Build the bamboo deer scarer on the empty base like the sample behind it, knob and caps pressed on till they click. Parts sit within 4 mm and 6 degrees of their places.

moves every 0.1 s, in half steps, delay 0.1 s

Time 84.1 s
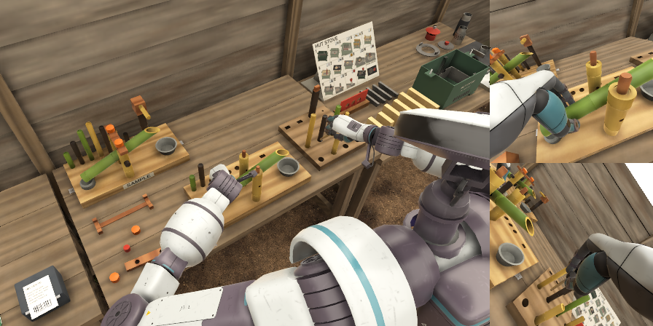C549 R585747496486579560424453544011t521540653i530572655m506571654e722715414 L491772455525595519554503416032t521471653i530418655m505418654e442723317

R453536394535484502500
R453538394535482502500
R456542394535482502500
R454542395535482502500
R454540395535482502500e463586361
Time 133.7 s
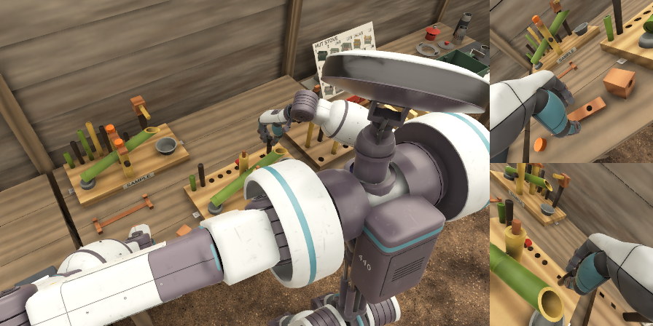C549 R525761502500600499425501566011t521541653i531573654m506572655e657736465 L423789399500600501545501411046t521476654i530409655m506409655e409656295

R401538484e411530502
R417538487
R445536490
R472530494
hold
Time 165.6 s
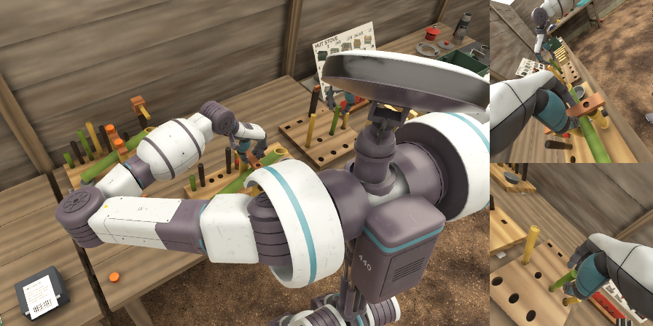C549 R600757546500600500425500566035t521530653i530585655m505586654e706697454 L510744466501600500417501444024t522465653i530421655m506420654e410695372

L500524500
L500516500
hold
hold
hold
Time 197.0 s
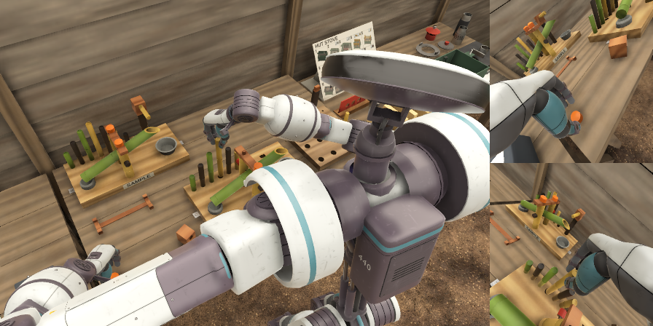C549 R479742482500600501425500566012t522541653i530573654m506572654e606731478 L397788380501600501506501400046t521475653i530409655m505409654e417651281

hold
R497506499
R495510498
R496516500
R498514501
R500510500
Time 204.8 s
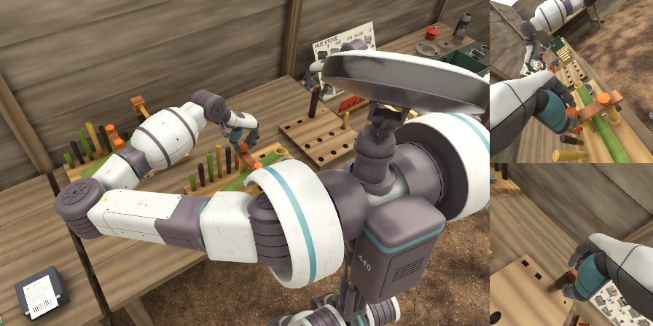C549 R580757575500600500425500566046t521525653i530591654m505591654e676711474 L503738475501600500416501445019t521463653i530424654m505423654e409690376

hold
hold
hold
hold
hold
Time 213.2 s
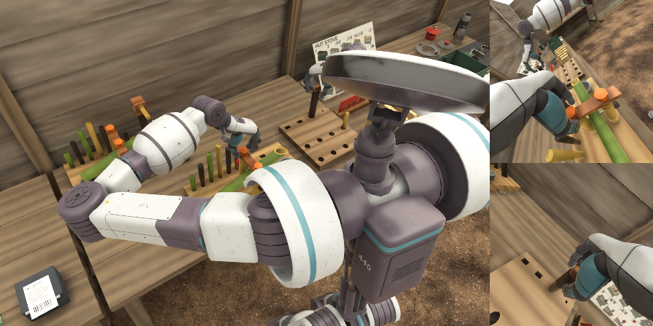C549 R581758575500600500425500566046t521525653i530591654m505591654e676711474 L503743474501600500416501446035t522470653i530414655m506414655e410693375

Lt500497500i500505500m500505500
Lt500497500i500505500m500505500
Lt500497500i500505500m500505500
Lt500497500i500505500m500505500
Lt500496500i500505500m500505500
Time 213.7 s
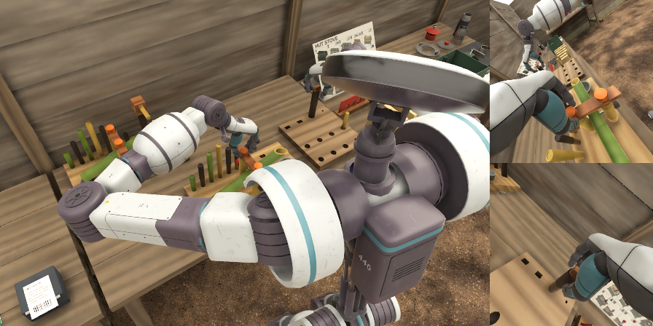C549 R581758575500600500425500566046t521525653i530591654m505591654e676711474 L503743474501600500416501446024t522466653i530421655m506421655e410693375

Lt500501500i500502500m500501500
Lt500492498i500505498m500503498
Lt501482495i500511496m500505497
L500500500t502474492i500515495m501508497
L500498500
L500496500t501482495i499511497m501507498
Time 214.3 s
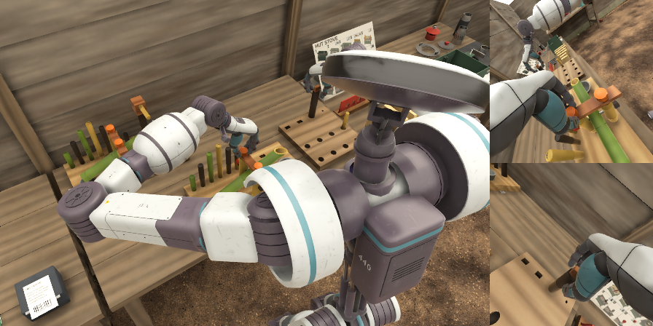C549 R581758575500600500425500566046t521525653i530591654m505591654e676711474 L503744474501600500416501446020t522464653i530424654m505423654e410693375

Lt501484496i499510497m500507498
L500496500
Le498492501
hold
hold
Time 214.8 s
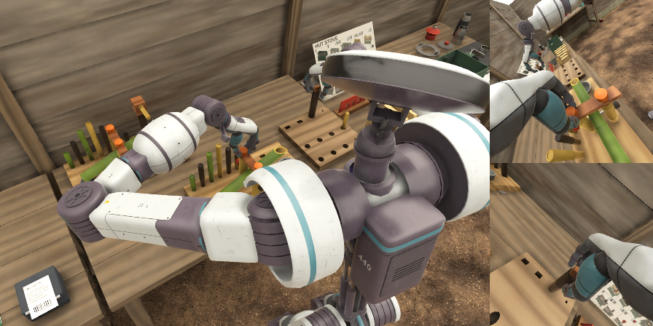C549 R581758575500600500425500566046t521525653i530591654m505591654e676711474 L503743474501600500416501446020t522464653i530424654m505423655e410693375

hold
Lt501482495i500511496
Lt502480494i499513496m501507497
Lt502476492i499515494m501509496
L500502500
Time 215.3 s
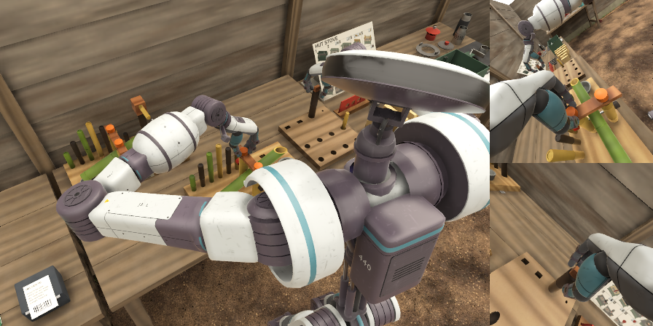C549 R581758575500600500425500566046t521525653i530591654m505591654e676711474 L503743475501600500416501446020t522464653i530424654m506423655e410692375

L500504500i500515495
L500504500
hold
hold
hold
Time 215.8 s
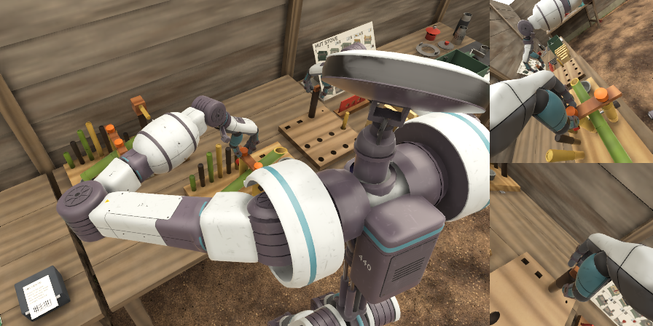C549 R581758575500600500425500566046t521525653i530591654m505591654e676711474 L503744475501600500416501446019t522463653i531424654m506423654e410692375

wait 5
Rt500501500m500499500 Lt502480494i499513496m500507497
Rt500505500i500497500m500496500 Lt501492498i499505498m500503499
Ri500496500m500495500 Lt500501500i500499500m501500500
Rm500495500 Lm500499500
Rt500503500i500496500m500495500 Lm500499500
Rt500503500i500496500m500495500 Lt500500499i500499500m500499500
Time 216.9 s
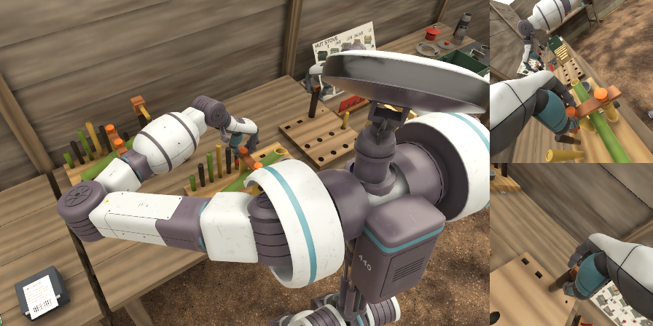C549 R581758575500600500425500566037t521530653i530587654m505586654e676711474 L503744475501600500416501446023t522466653i531423654m506422655e410692375

Rm500495500 Lt500502500i500498500m500498500
Rt500503500i500496500m500495500 Lt500506500i500492500m500492500
Rt500503500i500496500m500495500 Lt500510501i500487500m500488500
Rt500503500i500496500m500495500 Lt499511501i499487500m500488500
Rt500498500i500496500m501500500 Lt499511500i499489500m500489500
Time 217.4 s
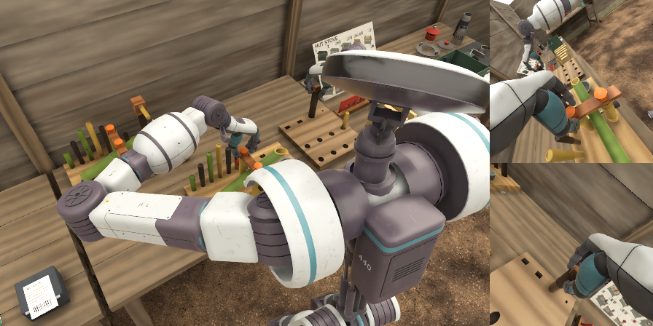C549 R581758575500600500425500566027t521533653i530582654m505579655e676711474 L503744475501600500416501446036t522471653i531415655m506414655e410692375

Ri500499500 Lt500509500i499491500m500491500
Rt501508498i499497499m500497499
Rt502520496i499492498m500493498 Lt500502500i500497500
Rt502519496i499490497
Rt501517496i500489497m500493498
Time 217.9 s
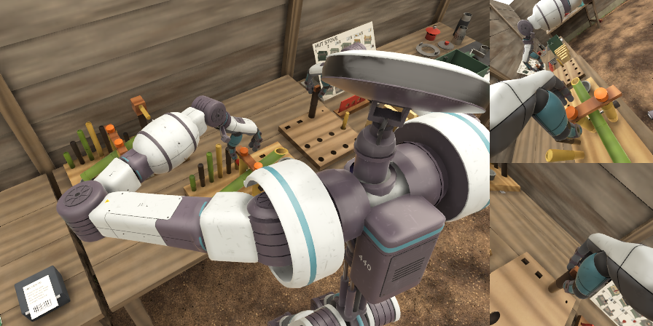C549 R581758575500600500425500566024t522534653i530579654m506577655e676711474 L503744475501600500416501446061t521483653i530401655m506401655e410692375

R500498500i500488496m501492497
R500484500 L500486500
R500464500 L500470500
R500452500 L499460498
R499456498t501518495 L497464495500498500500
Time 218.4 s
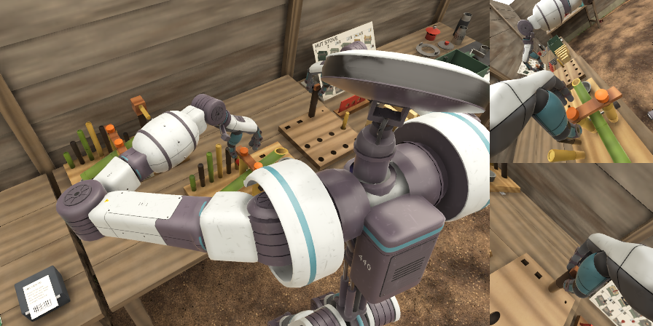C549 R581755575500600500425500566023t522535653i530579654m506577655e676710474 L503741475501600500416501446061t521483653i530401655m506401655e409691375

R489466488t501521494i499487496m500491497 L484470483500496500500
R478472475t502523493i499485495m500491496e506488503 L468472469500492500500
R457482453t502524493m500490496 L448486448500488500500
R439488431 L432504432500484500500
R423494414 L429532422500484500500e476472382
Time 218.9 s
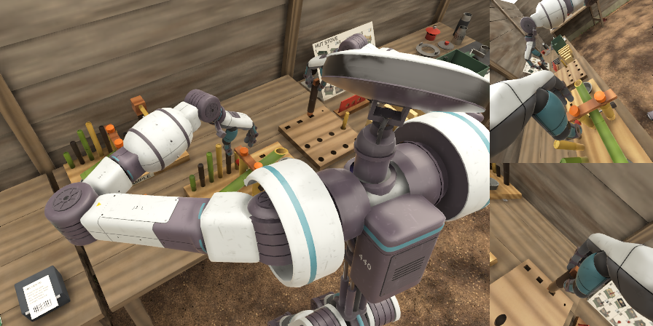C549 R577747571500600500425500566022t521535653i530578654m505577654e677707475 L498734469501600500419501441061t521483653i530401655m506401655e406687367

R418494410498498501500 L432552423500484500500
R418494410 L438566424498484501500
R419496411 L439570428498486501500
R419496411500498500500 L440572430500486500500
R418498408 L441572427500486500500
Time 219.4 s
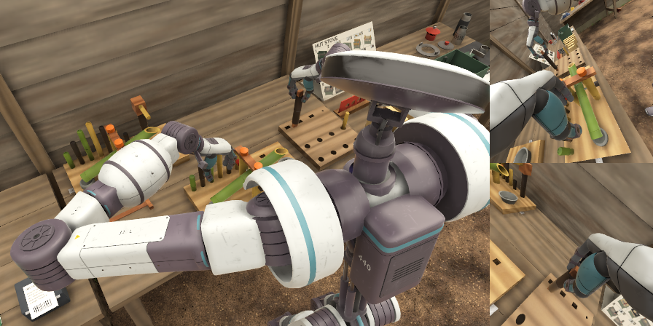C549 R557745549500600500424500565022t521535653i530578654m505577654e674712474 L481746450500600500428500431061t521483653i530401655m506401655e402681338

R418498408 L440572425500486500500
R418500408 L441572427500488500500
R419502411e448526509 L439572428500490500500
R419506411 L440572430500490500500
R426506419498498501500 L441568431500492500500
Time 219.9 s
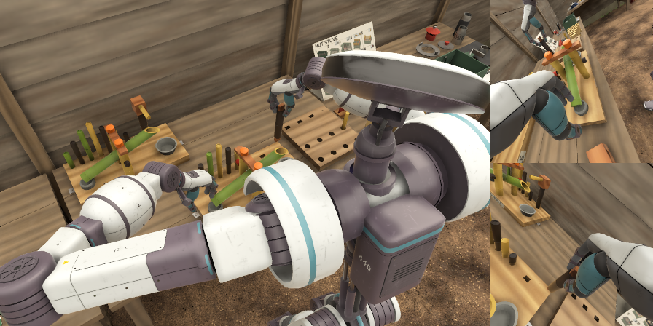C549 R534745524500600500424500565022t521535653i530578654m505577654e660721476 L464766430501600501437501423061t521483653i530401655m506401655e404671314

R436506430 L447566433500494500500
R457512453 L456552446
R476520472 L471536463
R492520489 L484518483
hold
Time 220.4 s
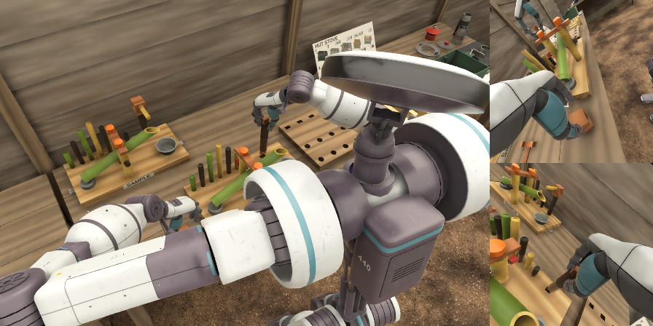C549 R522748511499600500423500564022t521535653i530578654m505577654e653726476 L454779418501600501440502420061t521483653i530401655m506401655e406667307

hold
L500500500
hold
hold
hold
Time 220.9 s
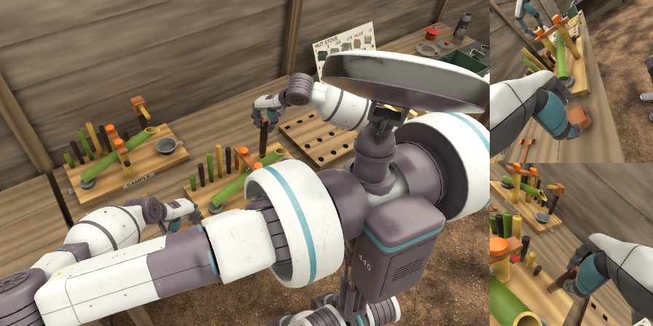C549 R522749510499600499423500564022t521535653i530578654m505577654e652727475 L453780417501600501440501420061t521483653i530401655m506401655e406667307

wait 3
L500498500
hold
R500500500502500499500
hold
hold
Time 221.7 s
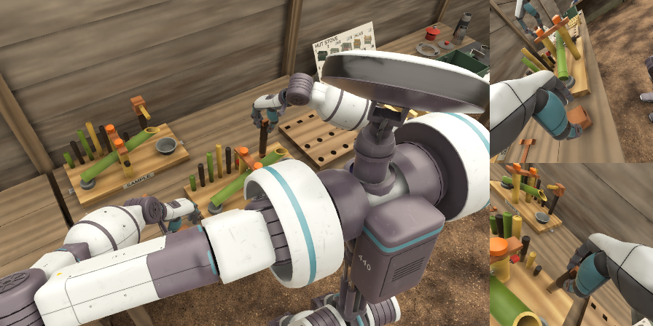C549 R522749510499600500423500564022t521535653i530578654m505577654e652726475 L453779417501600501440501420061t521483653i530401655m506401655e406667306

hold
R500502500500502500500
R501504502500506500500
R503506501500506500500
R503506501500506500500
R501510502500504500500
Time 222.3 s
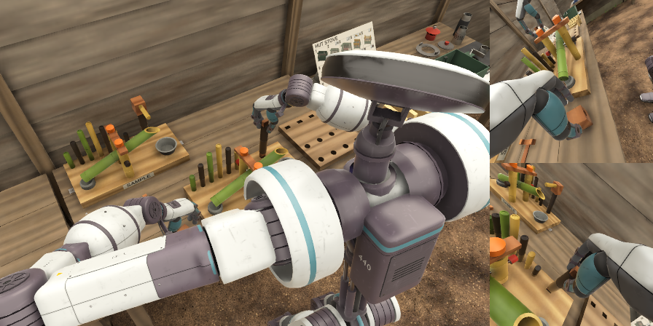C549 R522750510500600500425500566022t521535653i530578654m505577654e652727475 L453779417501600501440501420061t521483653i530401655m506401655e406667306

R500512500
R500510500
hold
hold
hold
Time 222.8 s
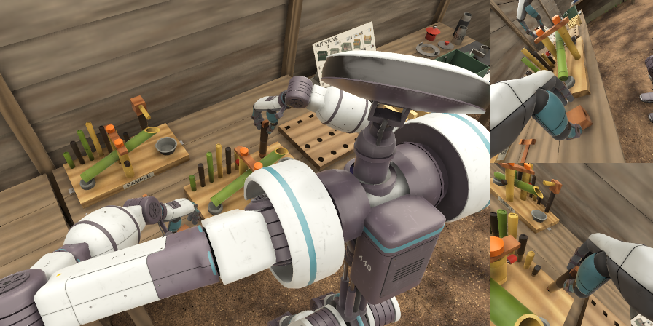C549 R522751511499600500426499568022t521535653i530578654m505577654e652728474 L453779417501600501440501420061t521483653i530401655m506401655e406667306

R500500500t501524492
R500492500
R500490500
L500498500
hold
hold
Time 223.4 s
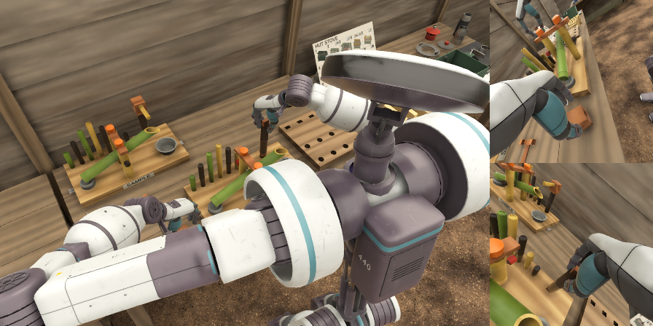C549 R522750511500600500426500568022t520535653i530578654m505577655e652727475 L453779417501600501440501420061t521483653i530401655m506401655e406667306

hold
hold
R497502499
R497506499500502500500
R497512499
R499514498
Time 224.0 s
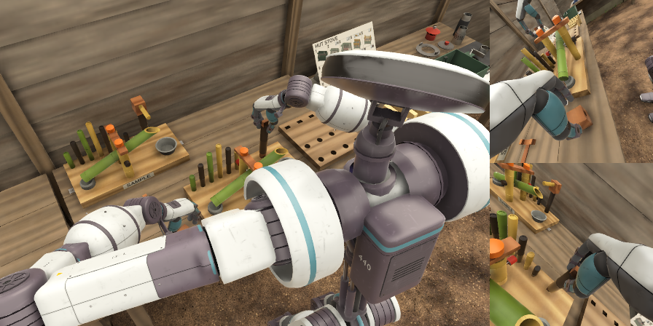C549 R522750511500600500427500568022t520535653i530578654m505577655e652728475 L453779417501600501440501420061t521483653i530401655m506401655e406667306

R500510500
R500504500
hold
hold
R500512500
R500522500
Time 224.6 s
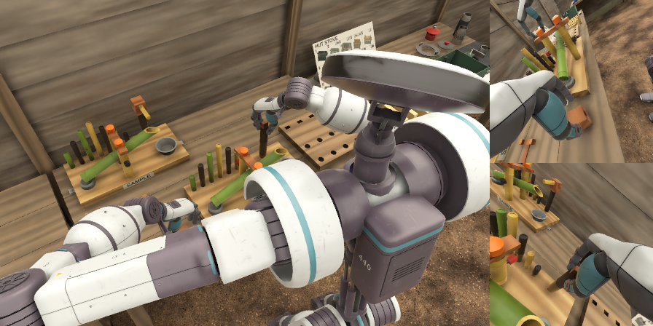C549 R522752510500600500427500568022t520535653i530578654m505577655e652729474 L453779417501600501440501420061t521483653i530401655m506401655e406667306

R502528499
R501520502
R500512500
hold
Rt503524493m501489495
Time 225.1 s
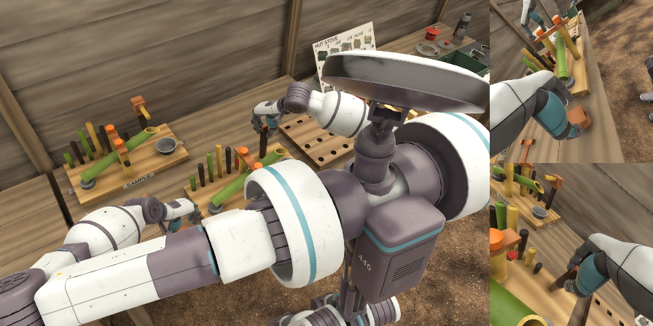C549 R522757510499600500427500568022t520535653i530578654m505577655e652730472 L453779417501600501440501420061t521483653i530401655m506401655e406667306

hold
hold
R501502502 L500514500
L500526500500498500500
L500540500
L499544503
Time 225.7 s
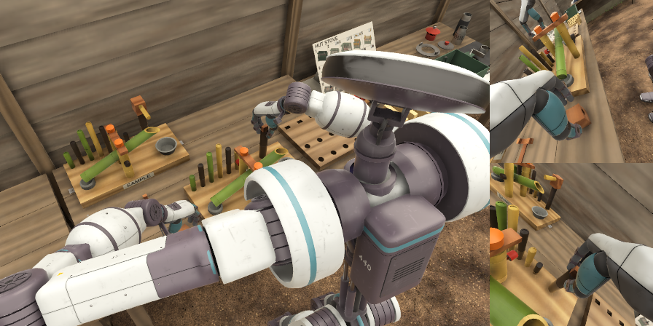C549 R522757510500600500427500568022t520535653i530578654m505577654e652730472 L453784417501600501440501420061t521483653i530401655m506401655e405669308

L498540501
L500530500
L500514500
hold
hold
